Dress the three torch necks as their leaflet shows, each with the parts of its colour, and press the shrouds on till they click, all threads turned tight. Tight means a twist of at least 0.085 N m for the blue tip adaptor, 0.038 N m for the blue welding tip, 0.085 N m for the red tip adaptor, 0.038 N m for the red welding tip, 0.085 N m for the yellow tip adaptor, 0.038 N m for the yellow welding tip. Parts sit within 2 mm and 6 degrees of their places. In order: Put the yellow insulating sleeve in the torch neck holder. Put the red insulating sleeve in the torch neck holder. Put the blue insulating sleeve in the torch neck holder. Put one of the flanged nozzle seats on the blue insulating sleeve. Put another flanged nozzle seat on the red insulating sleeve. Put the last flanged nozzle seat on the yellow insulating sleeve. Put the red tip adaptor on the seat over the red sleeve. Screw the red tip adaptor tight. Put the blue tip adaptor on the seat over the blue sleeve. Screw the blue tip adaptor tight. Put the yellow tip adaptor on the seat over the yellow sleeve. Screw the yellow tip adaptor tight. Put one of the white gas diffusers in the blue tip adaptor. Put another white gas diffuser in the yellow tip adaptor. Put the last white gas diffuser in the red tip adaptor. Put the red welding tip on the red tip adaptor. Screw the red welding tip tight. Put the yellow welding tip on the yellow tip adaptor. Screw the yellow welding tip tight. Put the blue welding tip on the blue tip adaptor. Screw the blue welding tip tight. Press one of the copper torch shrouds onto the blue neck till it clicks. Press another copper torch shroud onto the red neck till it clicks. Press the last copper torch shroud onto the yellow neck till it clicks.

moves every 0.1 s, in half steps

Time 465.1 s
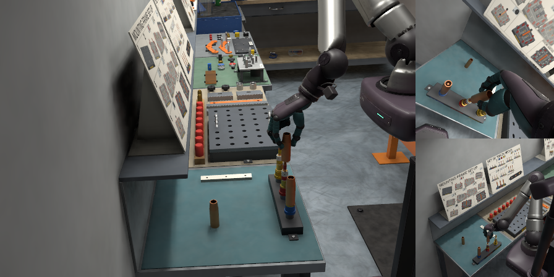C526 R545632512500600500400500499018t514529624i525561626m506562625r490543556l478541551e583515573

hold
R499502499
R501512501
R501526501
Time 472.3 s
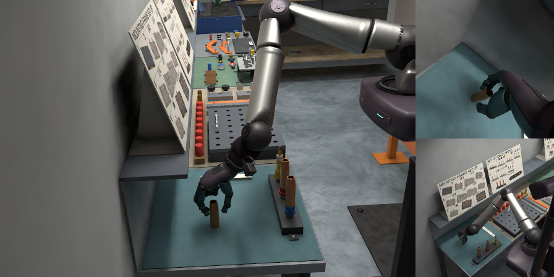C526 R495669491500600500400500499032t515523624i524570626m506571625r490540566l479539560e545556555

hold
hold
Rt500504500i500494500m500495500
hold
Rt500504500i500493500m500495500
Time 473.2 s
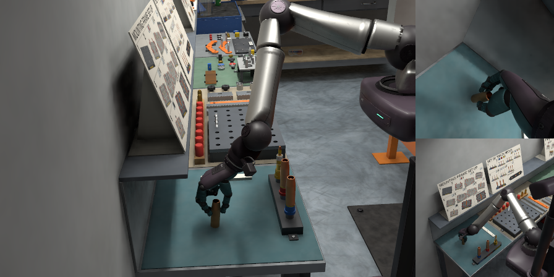C526 R495669491500600500400500499020t515527625i524562626m506563625r490540566l479539560e545557555

Rt501509498i499496499m500498499r500501498l500500499
Rt501515496i499494498m500497498r500500497l501500497
Rt501511497
R510490507i499493498m500495498r500500497
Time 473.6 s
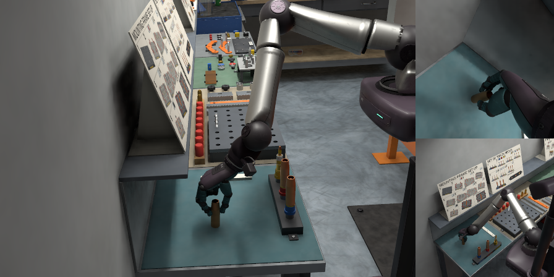C526 R495669491500600500400500499018t515529624i524562626m506563625r490540564l479540557e545557555

R525474520t501509498r500500497l500500498
R543456539l500500498
R562442554r500500497l500500498e540440556
R573432565t501511497r500500497l500501498e552432563
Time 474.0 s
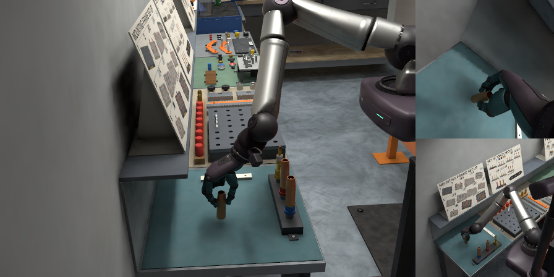C526 R499665495500600500400500499019t515528624i524561625m507562625r490540561l479540555e549551560

R582428571t502513497m499495498l500501498e563426567
R585428574t502514497i498493498m499494498r500501497l500501498e572420564
R586428573t502515496i498492497l500501498e579416557
R585430571t502514496l500501498e588414552
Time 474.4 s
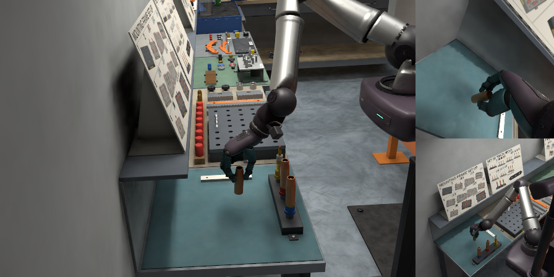C526 R514652508499600500400499499018t515529624i524562626m506562625r490541557l478541552e560538571

R585430571r499501499e598412545
R585430571e608410538
R586430573e621406528
R585430571r500502499e631404516
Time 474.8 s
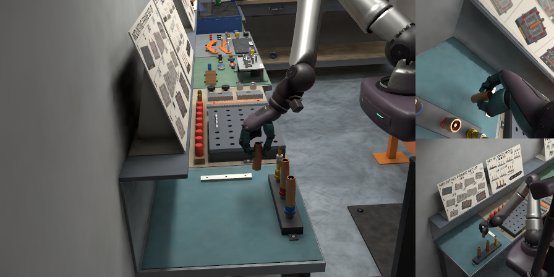C526 R528640520499600500400499499018t515529624i524562625m506562625r490541556l478542551e578523578

R582432571e644404501
R578440567e640414488
R569454558e626430482
R553478544e585464494
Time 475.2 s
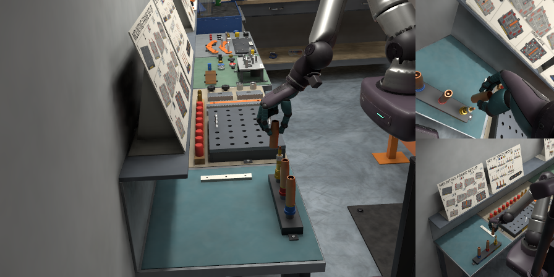C526 R541630531499600500400499499018t515529624i524562625m506562625r490543556l478542551e601508578

R532506525e531502518
R512520510e495524530
hold
R500510500
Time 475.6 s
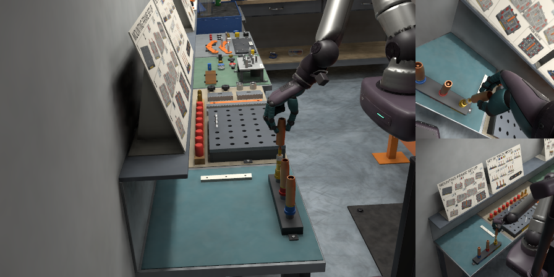C526 R545631534500600500400500499018t515529624i524562625m506562625r490543556l478542551e604510581

hold
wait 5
R501498499
hold
hold
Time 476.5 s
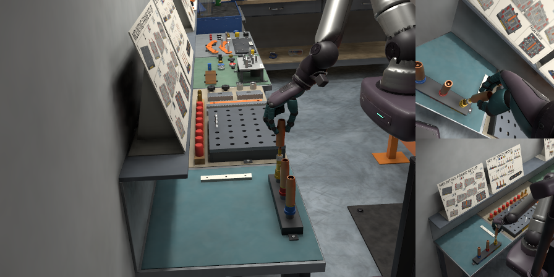C526 R545632534500600500400500499018t515529624i524562625m506562625r490543556l478542551e604510581

R499500499503500492500
R496502496505500487500
Rt501514496i499492498m500493497
R496502496503500494500
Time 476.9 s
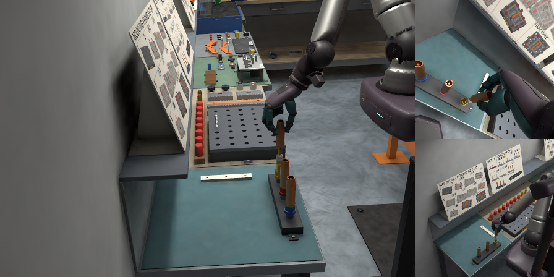C526 R545632533505600502400505499018t515529624i524562626m506562625r490543556l478542551e601507576

R500512500
R501524501
R503538500
R503546500
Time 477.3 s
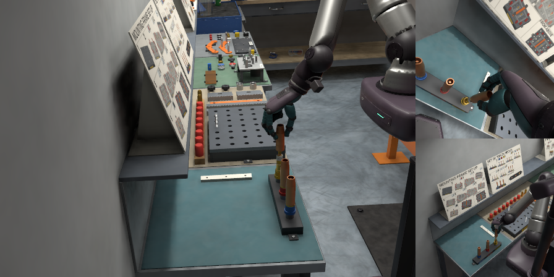C526 R545637534506600502400506499018t515529624i524562626m506562625r490543556l478542551e597510578

R501548499e456570553
R501548501
R501548501
R503546500
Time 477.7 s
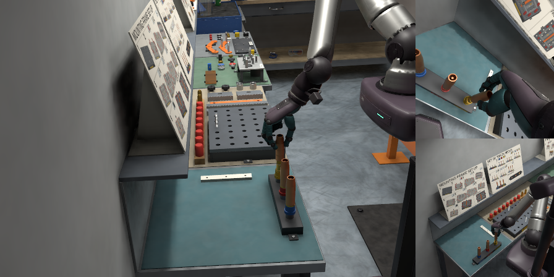C526 R544645534506600502400506499018t515529624i524562626m506562625r490543556l478542551e590522587

R503542497
R503536497
R503528500
R501520501
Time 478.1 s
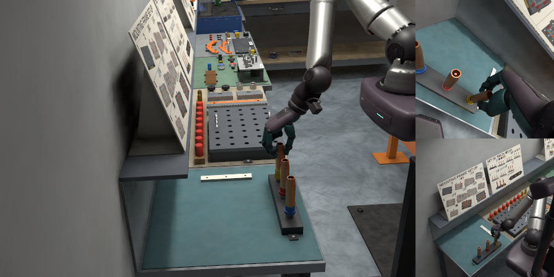C526 R545651533506600502400506499018t515529624i524562626m506562625r490543556l478542551e585530591

hold
hold
hold
R501504499t502517495i498490497m500492497
R501506499t503526490i497485495m500487494r500500501
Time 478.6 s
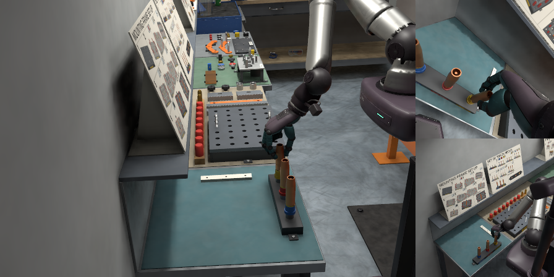C526 R544652534506600502400506499018t515529624i524561626m506562625r490543556l478542551e585532591

R501510499t503529488i497484494m500486493
R503512500t504531488i497483494m499485493
R503514500r500500499
hold
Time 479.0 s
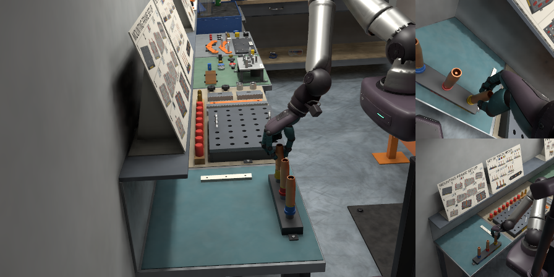C526 R544652533505600502400505499016t515530624i523561625m506561624r490543557l478542551e584533592

hold
hold
R503506500
R504500502
R503496500
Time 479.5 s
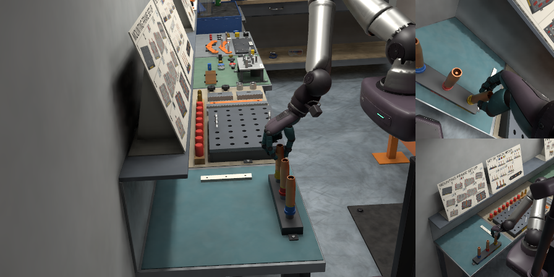C526 R544652533505600502400505499016t514529624i523560625m505561624r490543556l478542551e584533592

R503492500e507494502
Re504496502
R503494500
hold
hold
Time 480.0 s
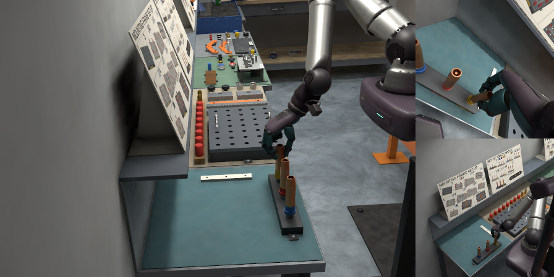C526 R544652533505600502400505499016t514530624i523561626m505561625r490543556l478542551e585533592

R503498500
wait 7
Rt502522493i498488496m500490496
Rt501507498i500496499m500497499
Rt500499500i500501500m500501500
R503494500t500497500i500503500m500503500
R503476500t500495500i500506500m500505500r500500501
R504452502t500483499i500516499m500519499r500499502l501498503
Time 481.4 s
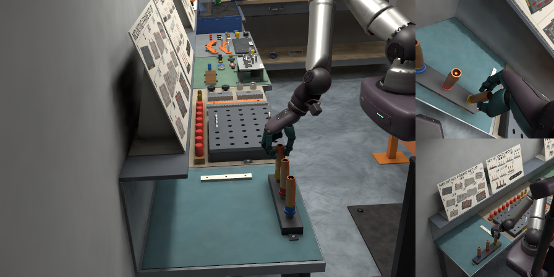C526 R544651534506600502400506499023t514526624i524564626m505565625r490543556l478542551e585531591

R508426512t501484500i500519499m501518500r500498506l500498505
R516412523t501489500i500514499m501513500r500499504l500499504e595384446
R527420543i500506500r500497504l500499502
R537436556r500498503l500500502
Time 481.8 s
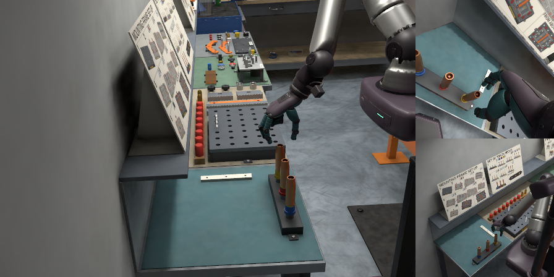C526 R546640536506600503400506499055t515512624i524582625m506582625r490541561l478540555e598514583

R537456559r500498503
R531468550r500500502l501500502
R520480533r500500502l501500502
Rr500501501
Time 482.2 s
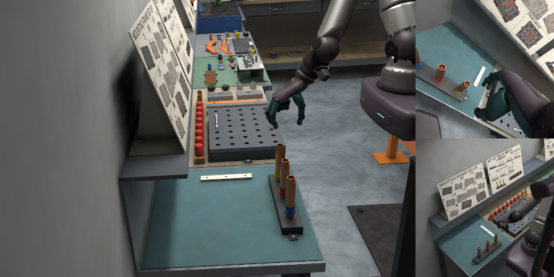C526 R552632545505600502400506499056t515511624i524582625m506582625r490539564l479539558e614505577

Rr500501501l500500502
Rr500501501
hold
hold
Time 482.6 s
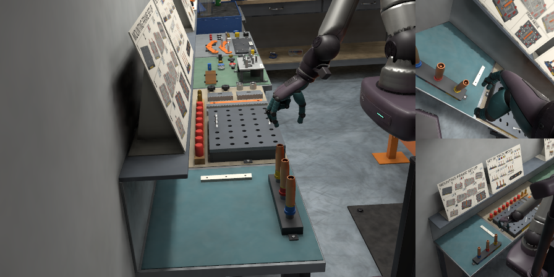C526 R552632546506600502400506499056t515511624i524582625m506582625r490540566l479539559e615504577

hold
hold
hold
hold
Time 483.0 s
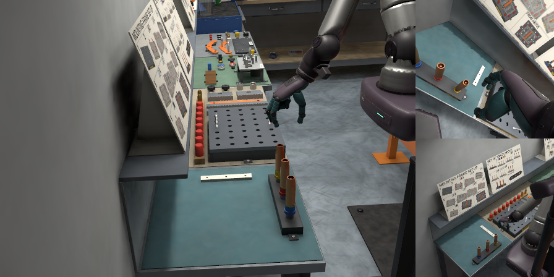C526 R552632546506600502400506499056t515511624i524582625m506582625r490540566l479539560e615504577

done
